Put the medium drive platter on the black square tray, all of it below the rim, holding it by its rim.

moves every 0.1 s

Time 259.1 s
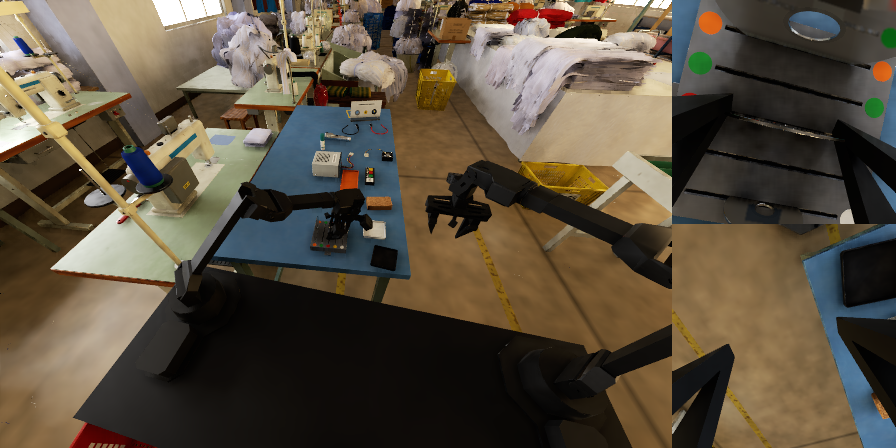C548 R578625353501600498402502521066 L493669389457590505512500599064

hold
hold
L503494502501500498495
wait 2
L504482502502500497500
L505470503502500496500
L504457502502499494500
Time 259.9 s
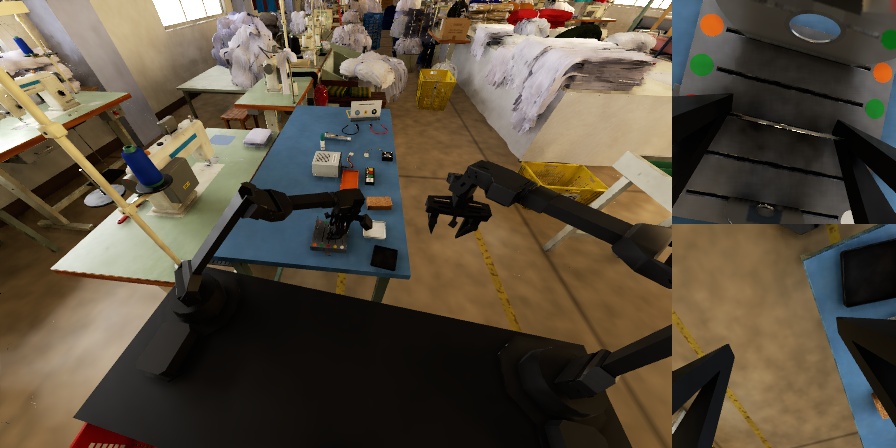C548 R578625353501600498402502521066 L492669389457590505512501599064

L505445502503497492500
L508435501504494486500
L513435499505492482500
L522444493506490478500
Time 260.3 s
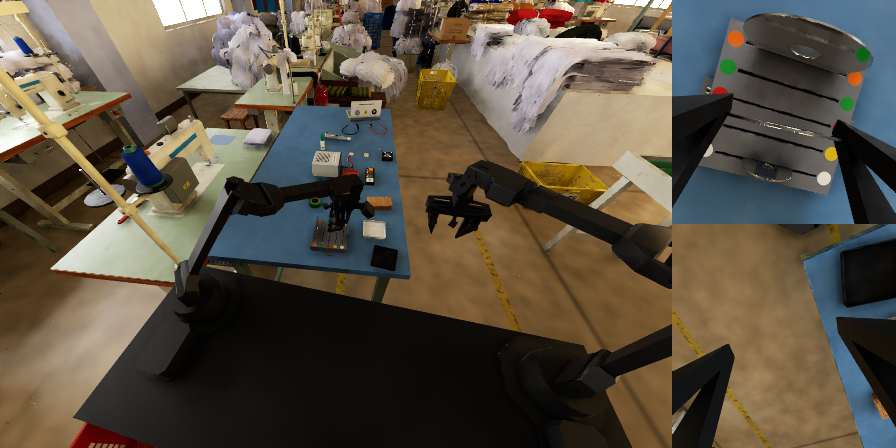C548 R578625353501600498402502521066 L494654388466594504506498600064

L531458486506489476500
L537472479505489475500
L542479474504490474500
L544481471504490474500
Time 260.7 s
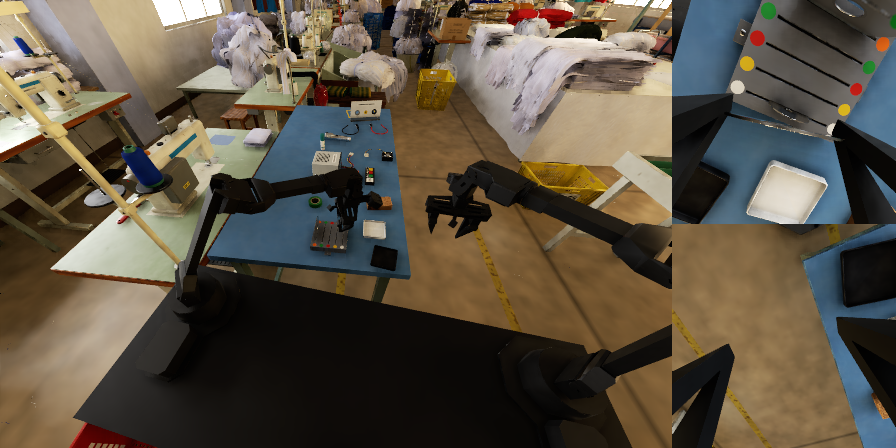C548 R578625353501600498402502521066 L505650382488599505491494599064

L545482472505490474500
L544485473505490474500
L543487475505490474500
L542490476505490474500
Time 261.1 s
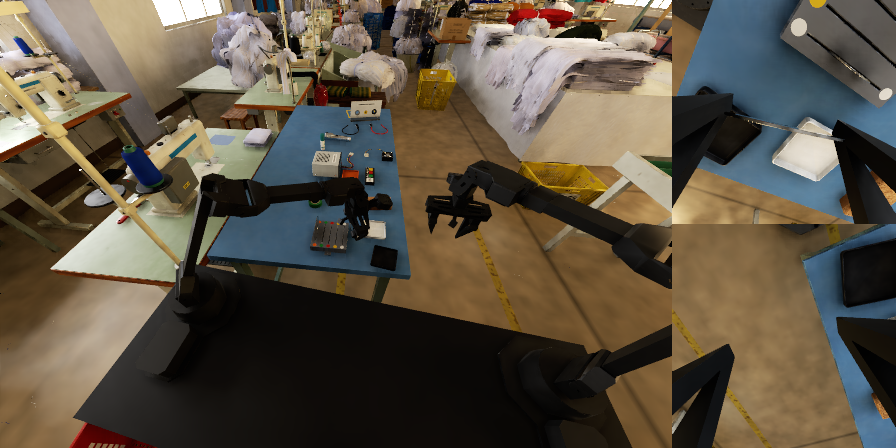C548 R578625353501600498402502521066 L518651374512599510477493597064

L542492476505489475500
L543499475505489475500
L544506474505489476500
L543509475505490476500
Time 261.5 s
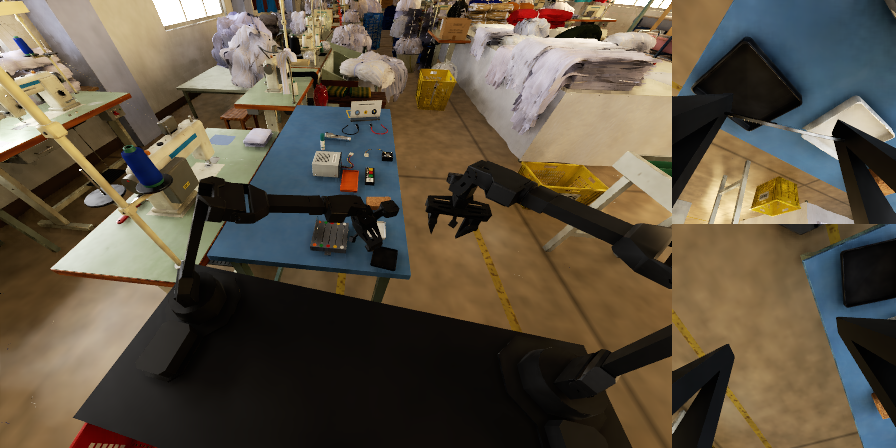C548 R578625353501600498402502521066 L531655366533593517462496592064

L539511477504490477500
L528516483503493481500
L517516490503495486500
L509510496
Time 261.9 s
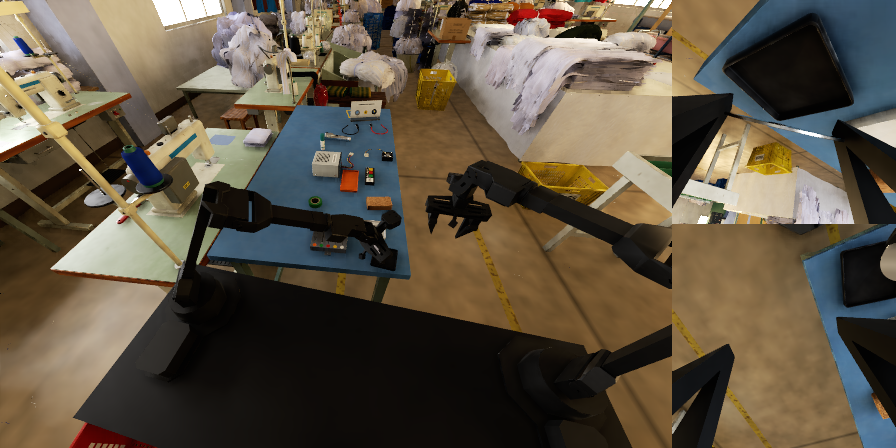C548 R578625353501600498402502521066 L540661361548584524453502588064

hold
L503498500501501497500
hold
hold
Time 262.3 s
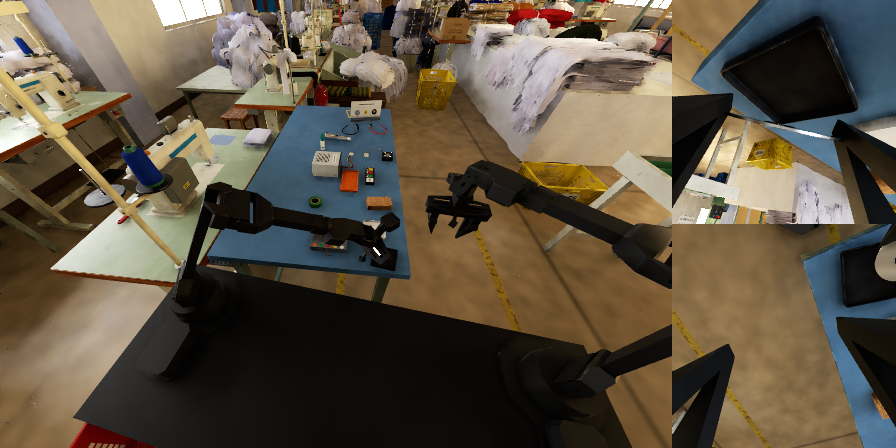C548 R578625353501600498402502521066 L540663361550583524453502588064

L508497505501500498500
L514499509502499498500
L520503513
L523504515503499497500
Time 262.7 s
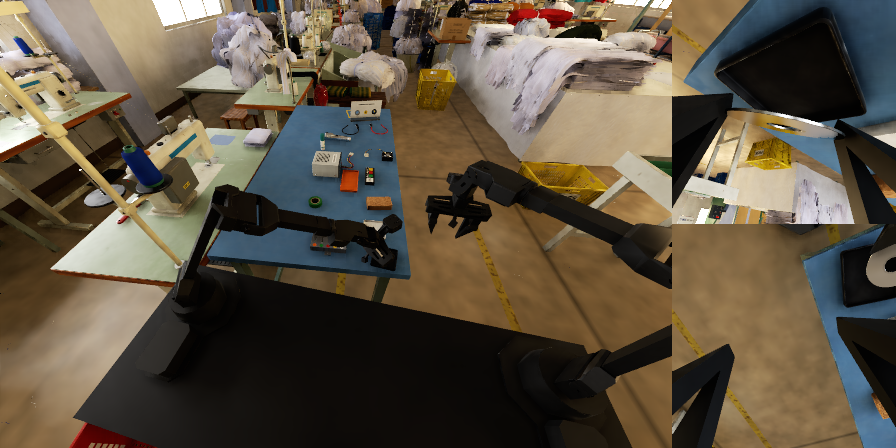C548 R578625353501600498402502521066 L542665362550583525453501588064

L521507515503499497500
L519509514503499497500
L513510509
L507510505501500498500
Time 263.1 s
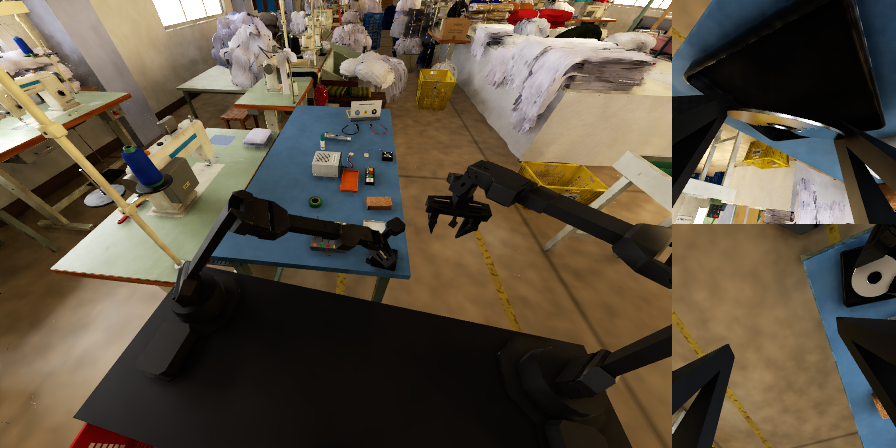C548 R578625353501600498402502521066 L546671365549583527452500588064

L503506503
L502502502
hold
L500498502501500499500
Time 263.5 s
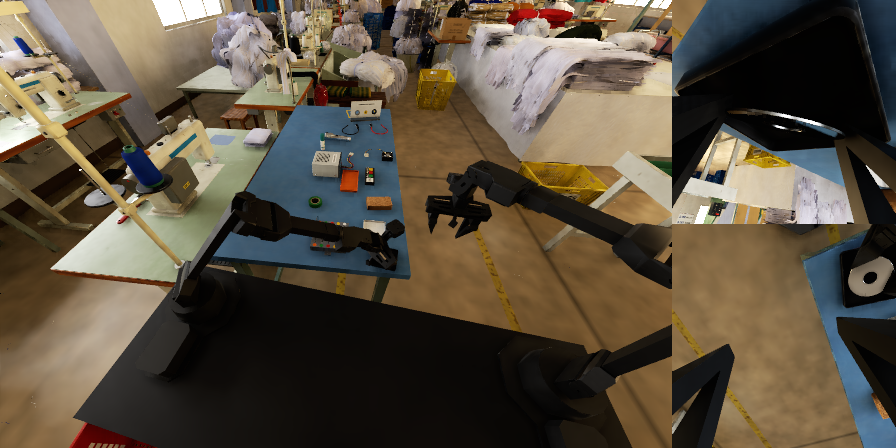C548 R578625353501600498402502521066 L547674366550582527453500588064

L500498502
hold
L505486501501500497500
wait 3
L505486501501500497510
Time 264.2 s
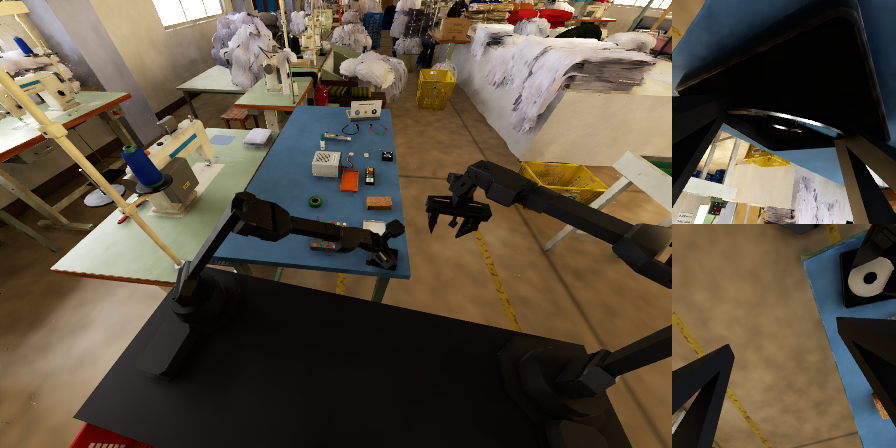C548 R578625353501600498402502521066 L547674366550582528452500588064

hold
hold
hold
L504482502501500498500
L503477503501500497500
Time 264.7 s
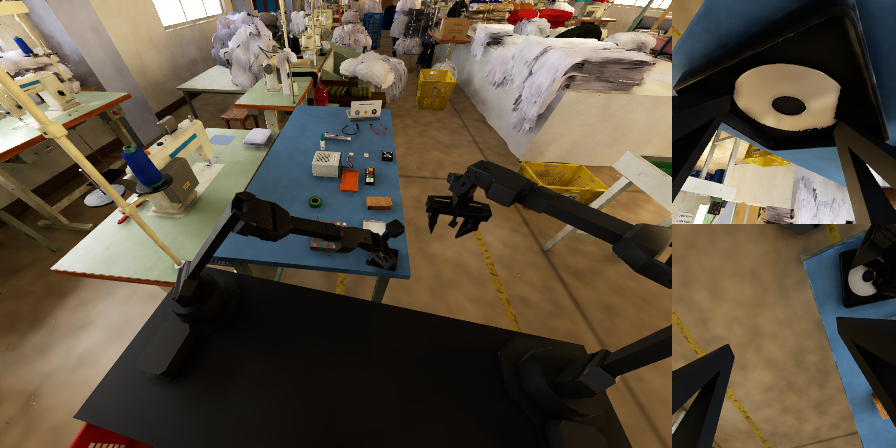C548 R578625353501600498402502521066 L547674366550582528452500588066

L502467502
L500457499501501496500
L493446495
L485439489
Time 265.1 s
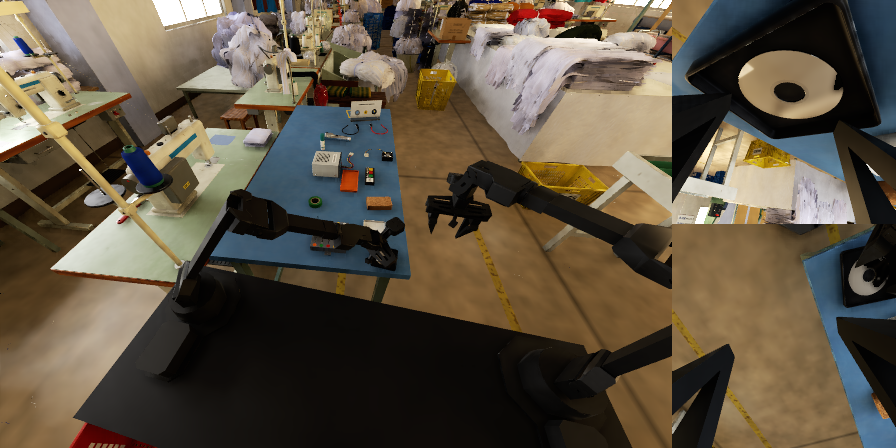C548 R578625353501600498402502521066 L545669365550582527453499588066

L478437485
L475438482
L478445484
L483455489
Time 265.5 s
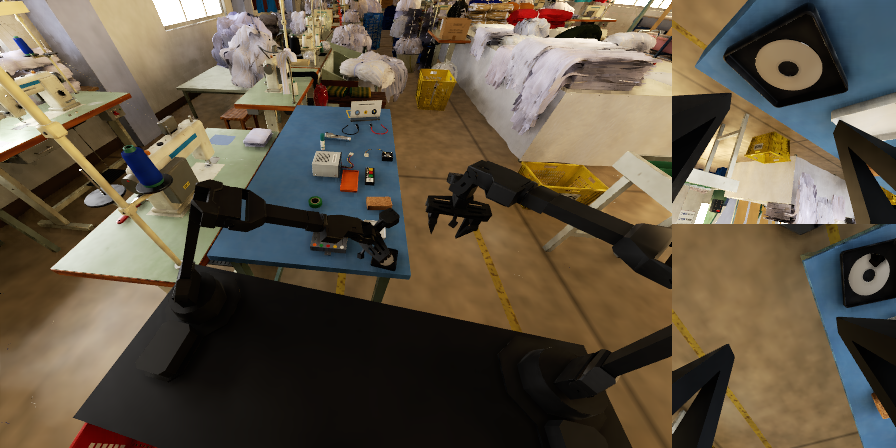C548 R578625353501600498402502521066 L538655360550582527453500588066

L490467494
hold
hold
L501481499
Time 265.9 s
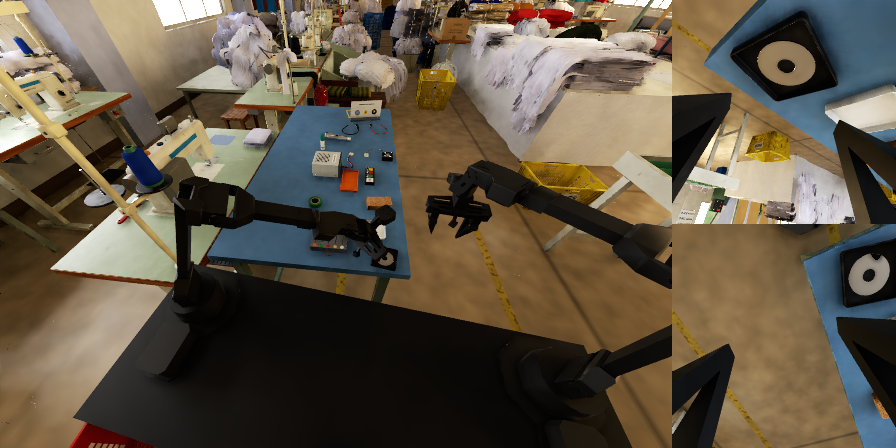C548 R578625353501600498402502521066 L535652359550582527452500588066

hold
hold
hold
hold
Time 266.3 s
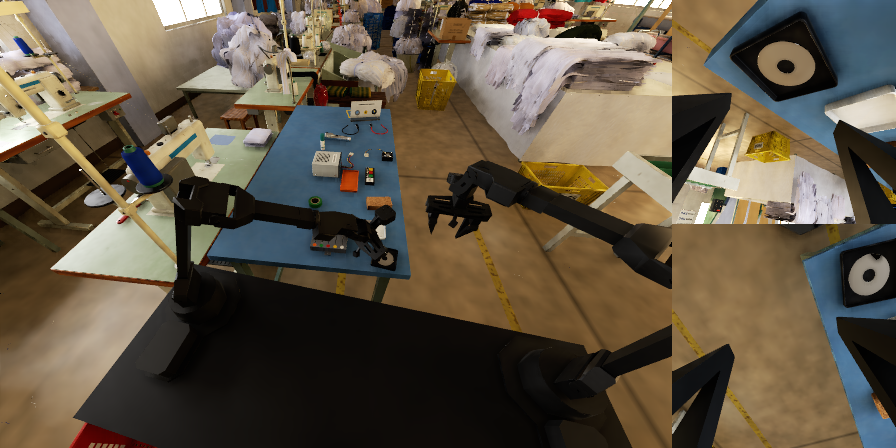C548 R578625353501600498402501521066 L534652359550582527452500588066

hold
hold
hold
hold
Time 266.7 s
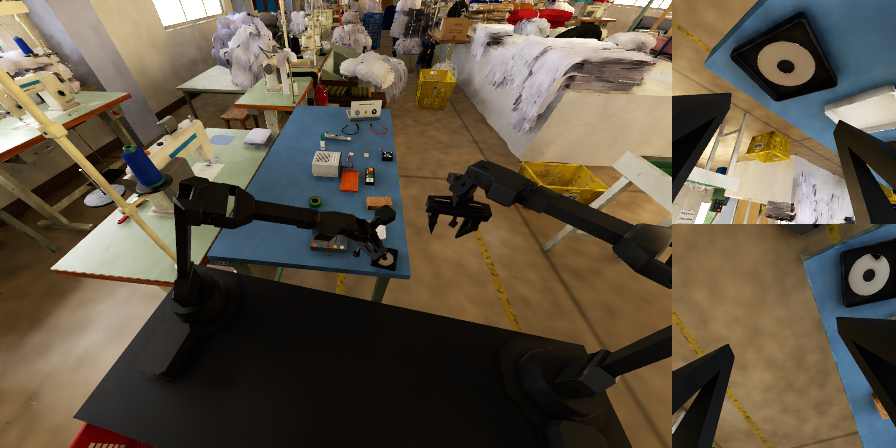C548 R578625353501600498402501521066 L534652359550582527452500588066

done
